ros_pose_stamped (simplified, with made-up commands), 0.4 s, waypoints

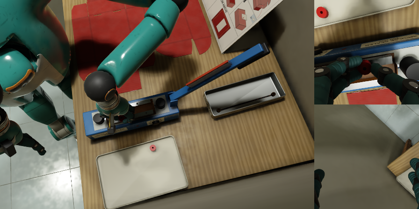R 391 -91 283, 20 -43 -88, -27 84 -48, 126, tips 0 -75 146, 12 74 147, -12 74 147. L 370 180 98, 1 0 -100, -58 -81 -1, 11, tips 0 14 145, 12 -15 146, -12 -14 146. Base. Camera 643 172 829, -30 17 -94, 58 81 -5
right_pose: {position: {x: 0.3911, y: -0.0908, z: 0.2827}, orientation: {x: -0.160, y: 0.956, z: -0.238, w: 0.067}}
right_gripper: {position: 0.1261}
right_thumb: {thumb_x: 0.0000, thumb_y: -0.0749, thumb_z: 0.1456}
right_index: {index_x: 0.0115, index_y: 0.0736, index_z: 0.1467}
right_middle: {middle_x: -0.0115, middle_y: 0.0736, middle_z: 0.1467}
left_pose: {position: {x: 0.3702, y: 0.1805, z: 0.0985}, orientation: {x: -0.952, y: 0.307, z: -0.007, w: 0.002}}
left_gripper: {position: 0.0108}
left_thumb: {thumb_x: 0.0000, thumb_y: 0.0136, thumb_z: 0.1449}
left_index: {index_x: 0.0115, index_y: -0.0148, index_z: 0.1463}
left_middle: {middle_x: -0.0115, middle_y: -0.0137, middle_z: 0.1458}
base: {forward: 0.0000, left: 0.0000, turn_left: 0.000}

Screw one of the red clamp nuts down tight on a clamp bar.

right_pose: {position: {x: 0.3914, y: -0.0909, z: 0.2826}, orientation: {x: -0.160, y: 0.956, z: -0.238, w: 0.067}}
left_pose: {position: {x: 0.3710, y: 0.1818, z: 0.0984}, orientation: {x: -0.732, y: 0.682, z: -0.004, w: 0.004}}
left_gripper: {position: 0.0000}
left_thumb: {thumb_x: 0.0000, thumb_y: 0.0052, thumb_z: 0.1414}
left_index: {index_x: 0.0115, index_y: -0.0074, index_z: 0.1437}
left_middle: {middle_x: -0.0115, middle_y: -0.0066, middle_z: 0.1431}
base: {forward: -0.0001, left: 0.0000, turn_left: 0.000}
